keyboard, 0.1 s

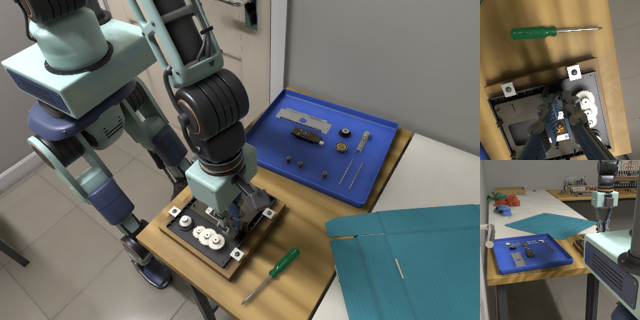R -47 522 297, 0 100 -1, -59 0 -80, 8. Base. Camera 585, -5 75 65, 100 6 0

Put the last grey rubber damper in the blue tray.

> r6 x8
